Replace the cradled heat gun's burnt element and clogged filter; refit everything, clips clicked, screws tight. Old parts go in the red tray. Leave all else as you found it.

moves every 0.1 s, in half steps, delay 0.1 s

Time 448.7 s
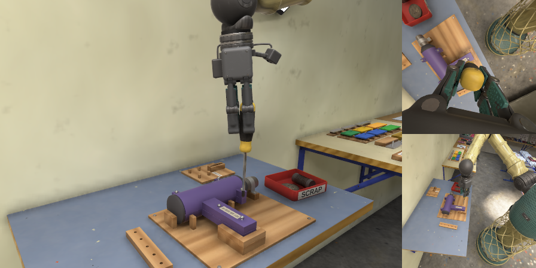C514 R520532401511599499488500401031e620442446

R499508498
R500508500501500502500
R500506500
R501506497500500500500
R499504498
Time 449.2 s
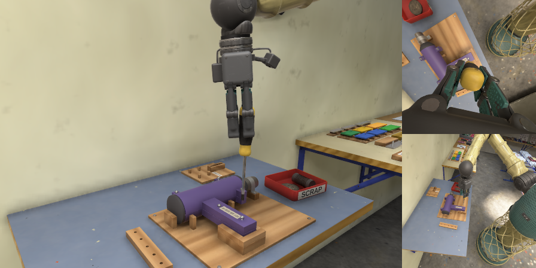C514 R520534401511599499489500401031e620443447

hold
hold
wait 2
R504518505
R508534510
R505538509
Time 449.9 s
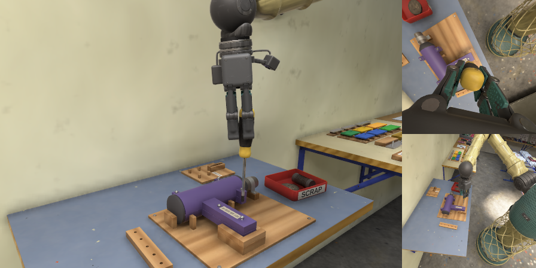C514 R520537402511599499489500401031e620445447

R501530504
R499524498501500497500
R499518496e489506504
R499512498e498510505
R502510499e501508504
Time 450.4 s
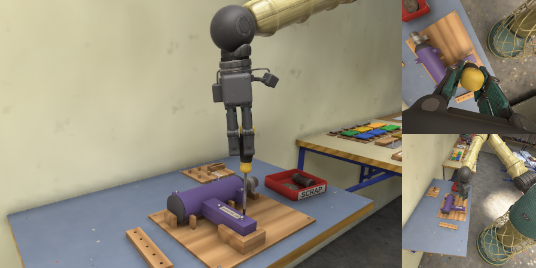C514 R521544403512599499489501401031e618446448

R502506499e498502501
hold
hold
hold
R500492500
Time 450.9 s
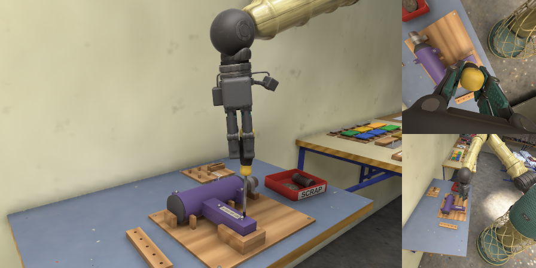C514 R521545403513599500489501401031e617446448

R499486498
R493486492
R487492488
R488498491
hold
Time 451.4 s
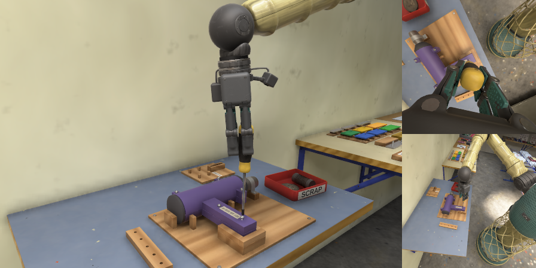C514 R519543401512599499489501401031e615444448

R500504500
R502508499
hold
R499508498
hold
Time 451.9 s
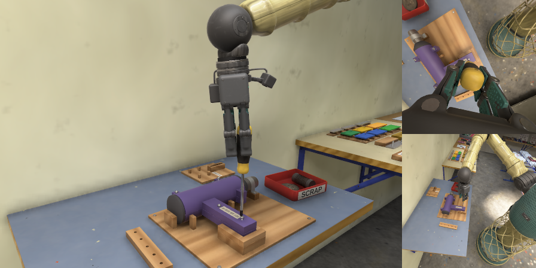C514 R519543401512599500488501401031e615444448

hold
R502502499
R501498497
hold
hold
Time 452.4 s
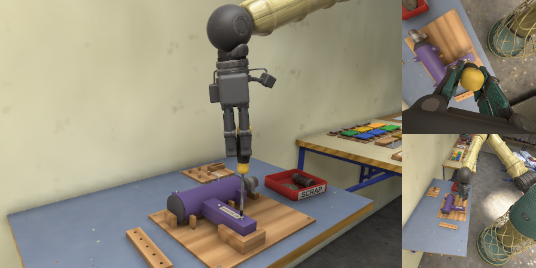C514 R519543401512599499488501401031e615444448

R499502498
R499506498
R497506499
hold
hold
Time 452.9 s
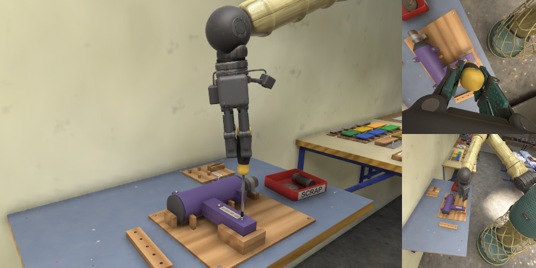C514 R519544401514599500489501401031e613443447

R499502498499500504500
hold
R500504500499508504500
R500506506499550503500
R502506512498594501500e527514503
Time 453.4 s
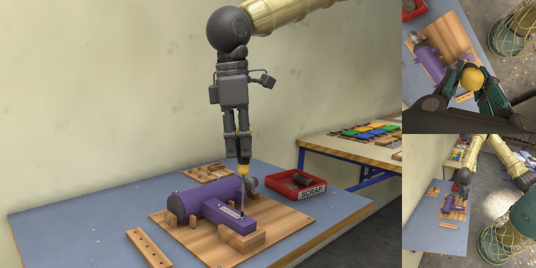C514 R519544402513599498474501403031e615443447

R506508511499612503500e540520505
R511508507499612503500e548524504
R512508504499610503500e552526503
R511508502499608503500e554526502
R511508500497606503500e551524499
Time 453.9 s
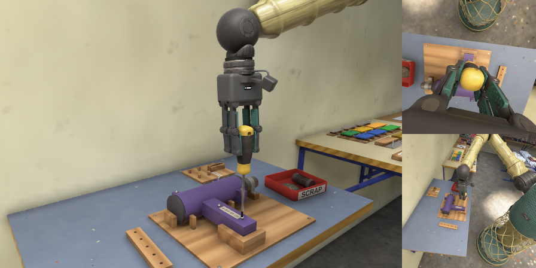C514 R522544404505599489404501471031e626447448

R510508499497604503500e551522499
R509508495498602505500e546522498
R508508493498600505500e541514496
R507508491498598505500e536506493
R505508490498596505500e527498492
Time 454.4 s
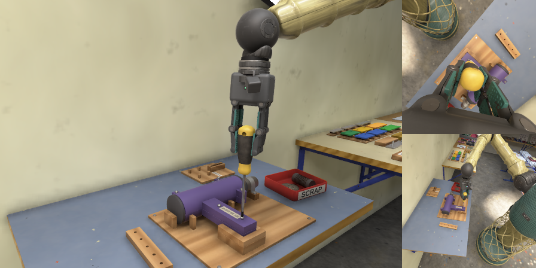C514 R525544404494599491419500559031e636447446

R502508489498592505500e521514499
R500508489498588505500e520538510
R499508490498588505500e509526507
R499508490498590507500e497496499
R496508489498590507500e485478493
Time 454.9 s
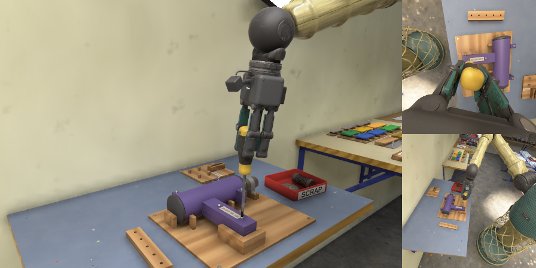C514 R526544401488599500489499599031e637447445

R493508487499590504500e475466494
R492508488499590504500e463462492
R492508490498592505500e458460490
R490508491498592507500e456460490
R490508491498592507500e451464488
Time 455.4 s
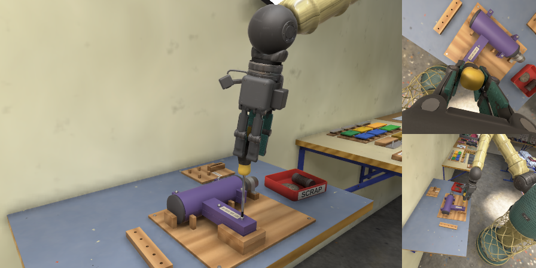C514 R525544399492599511567498575031e626434442

R487508492498596505500e447466489
R485508495498600505500e447470487
R486508497498602507500e448474487
R487508498499606509500e457476488
R485508501499612509500e459478487
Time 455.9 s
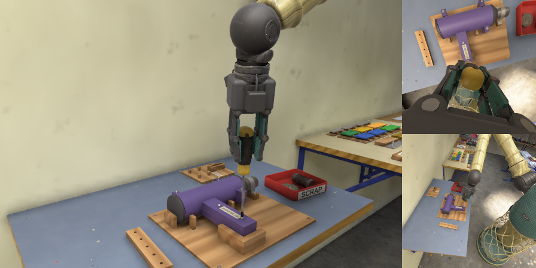C514 R522544397504599515600498491031e609422436

R485508505498616507500e464482488
R487508507498606507500e475486490
R491508505501572508500e490494495
R496508501501538508500e499498498
R497508503500522506500e502492493
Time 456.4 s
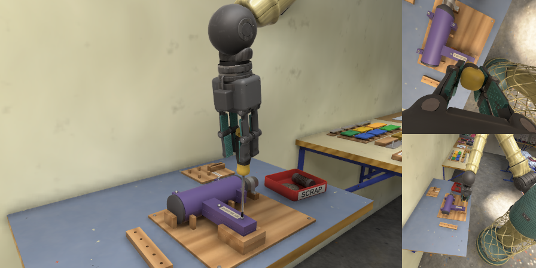C514 R520544398513599510566499425031e601417433

R496508501498518507500e487462469
R496508499500518506500e459422432
R497508499502518506500e447410417
R498508501501520504500e448424419
R498508505499520504500e453440430
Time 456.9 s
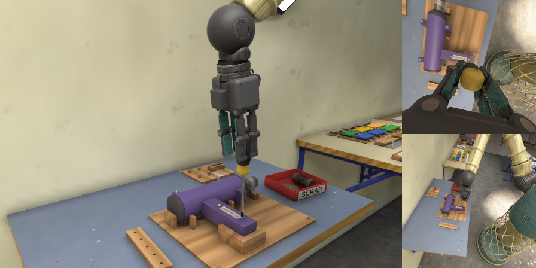C514 R519544398513599508552500414032e591400417

R500508506501518502500e456452437
R499508504501518502500e456460442
R499508503503520501500e454464442
R498508501503520501500e453468445
R499508503503528501500e443464429
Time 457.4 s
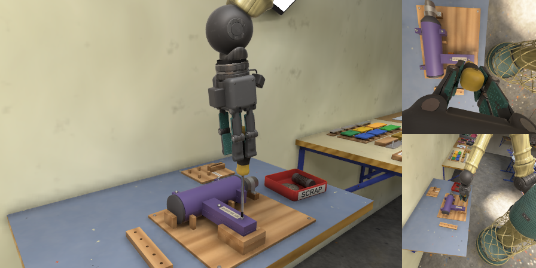C514 R519544399513599505536500407031e582390403

R500508506503546501500e426458406
R500508506503560501500e415462394
R500508506504564501500e413470400
R499508504504544499500e435484430
R501508502502518499500
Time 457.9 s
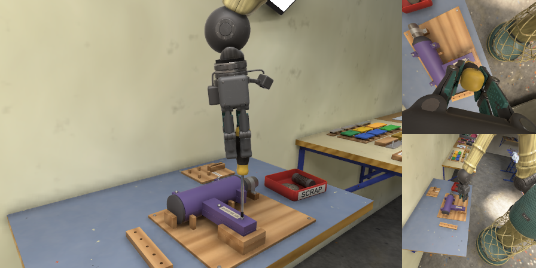C514 R518544401513599499491500400031e567382383

hold
hold
R504496501501502502500e500494489
R504488499499494503500e507488483
R502486495500458500500e510490486
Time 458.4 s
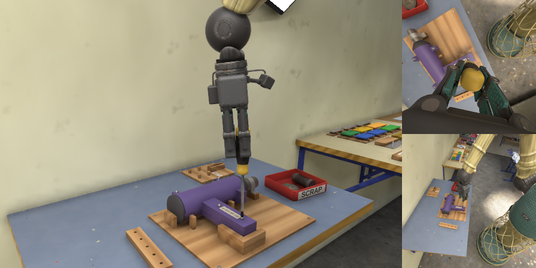C514 R519543401512599499490500400031e567381380

R502492489500420500500e516496503
R503498486499400498500e526500518
R505500485501390497500e534502528
R509500488501386497500e542504534
R511498490499386498500e548506540
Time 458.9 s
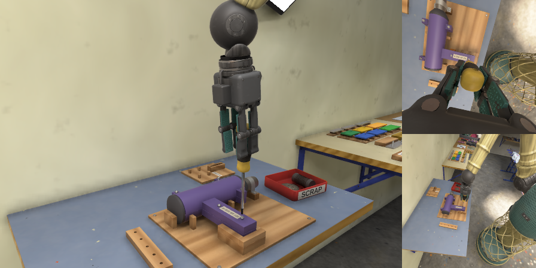C514 R520543398510599509573499431031e574381384

R512498492499386498500e558512549
R513500495499386498500e567516557
R515502499499384498500e577526566
R515500501499386498500e586534575
R514498503502390499500e589542576
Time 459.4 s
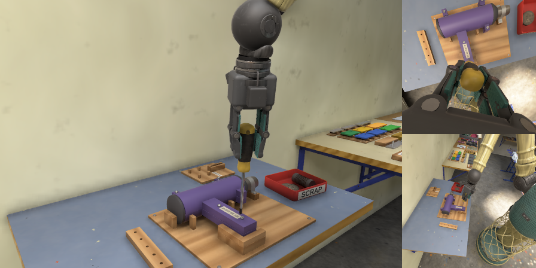C514 R524543397498599512595498531031e593386401

R511498507502396499500e588548575
R509500507501400497500e585556571
R507500508501404497500e581560566
R505500509501408497500e575564560
R503500509500414500500e563558550
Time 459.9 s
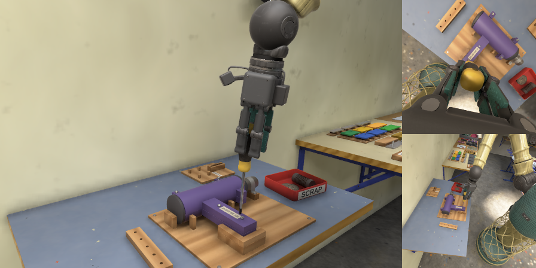C514 R526542400489599506532498595031e616401419

R501500508500422500500e528518513
R498498507502424499500e493480481
R496498506503424497500e487476481
R496496506501422497500e497498499
R496498508502420499500e512520517
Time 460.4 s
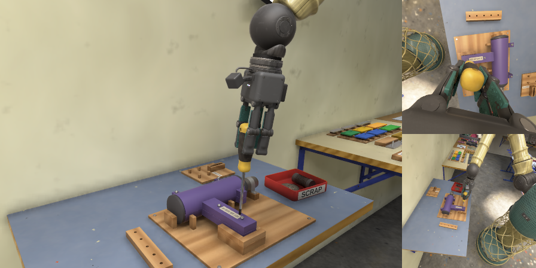C514 R526542402489599497461498592031e618402420

R496500512500412500500e528550541
R493502509499404498500e534574560
R489500506499398498500e529582562
R489500504502396499500e513578553
R486498503502394499500e502568546
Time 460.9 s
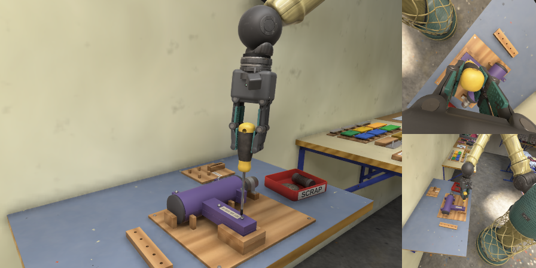C514 R524542404496599490404499528031e625420434

R487498498502392499500e488558538
R485500495499390498500e477546532
R487500492499386498500e468534524
R486500490500384500500e466524517
R490498489500384500500e466518512
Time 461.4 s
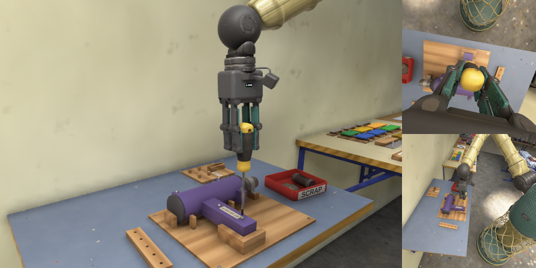C514 R520542404508599491427500431031e618431441

R493498487499392498500e474526516
R495498487499412498500e482528515
R497502492500438500500e488518508
R499504496500468500500e493508505
R501508497
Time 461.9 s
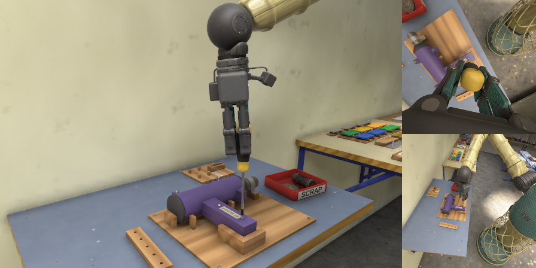C514 R519543402512599498488500401031e614436444

R502510499
R500510500
hold
hold
R501506504500550500500
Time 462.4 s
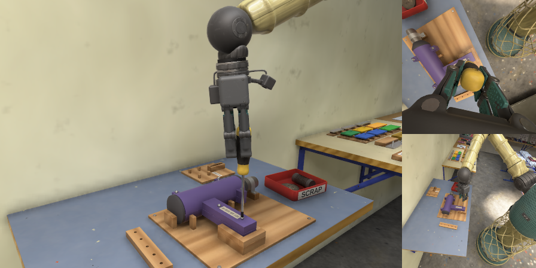C514 R519544401512599498489500401031e613436444

R505508509501600502500e525500498
R508508510499618503500e535502498
R511508507499618503500e539500497
R512508504499616503500e540494492
R511508500499612503500e538488488
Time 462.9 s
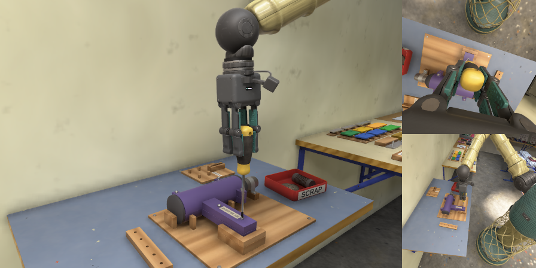C514 R521544404505599491411500455031e621434442

R510508499497610503500e533482484
R509508497497610503500e527472480
R509508495498606505500e519464476
R507508491498602505500e509454471
R506508492496600506500e496446465
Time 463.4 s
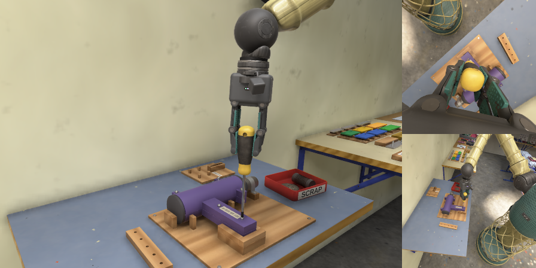C514 R524544403494600493413499549031e626423435

R503508490496598506500e485438459
R503508490498594505500e470434453
R500506489498594505500e455432446
R499506490497594503500e440426441
R498506488499594503500e427424433
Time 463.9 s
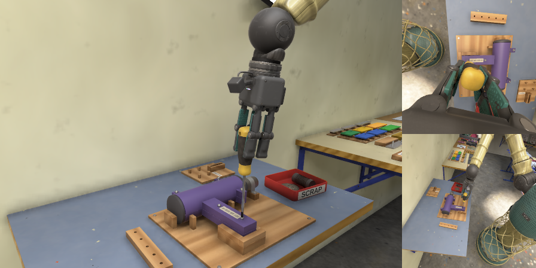C514 R526544401488599500481498598032e616403421

R496506489499594503500
R496506489498594501500
R494506489496596501500e399438415
R493506487496600501500e395446410
R491506486496604501500e395458410
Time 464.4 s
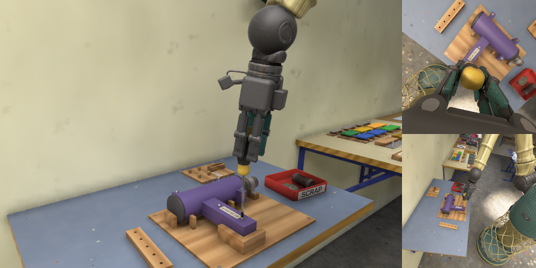C514 R525544399491599511564497577031e591384397

R488506490496612501500e402470416
R486506490495618504500e415484429
R485506495496622506500e429494445
R485506499494622508500
R486506503496622508500
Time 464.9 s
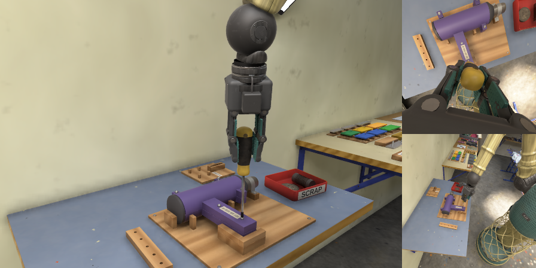C514 R522545398506599514598497481032e568379375

R486506507498622507500e454506472
R488506508500622506500e460508478
R491504512500622506500e461506480
R496504512502622506500e465506479
R498504511502620506500e467506480
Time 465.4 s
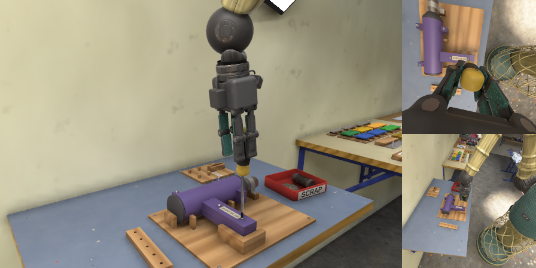C514 R519545400513599502525498403031e557380370

R498504507503582503500e477504483
R499504503503534501500
hold
R500504500
hold
